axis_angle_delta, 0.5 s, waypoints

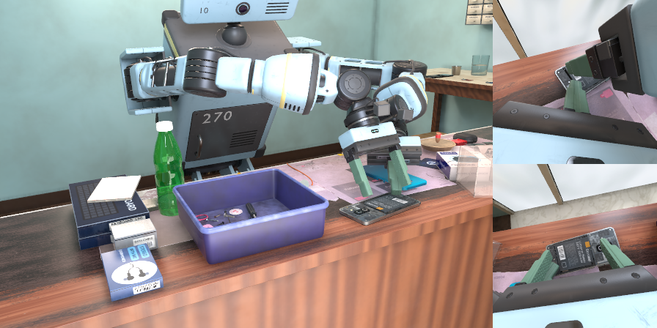R 694 85 50, 55 3 -84, 6 -100 0, 92. L 665 140 23, 66 -46 -60, -58 -81 -2, 0. Camera 1304 -478 366, -87 38 -31, 41 91 -4

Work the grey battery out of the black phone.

right position: 0.2 0.0 -0.4; rotation: -0.08 0.99 0.10 0.2
left position: -0.1 0.2 -2.6; rotation: 0.47 0.88 0.10 3.3; gripper: 0.0
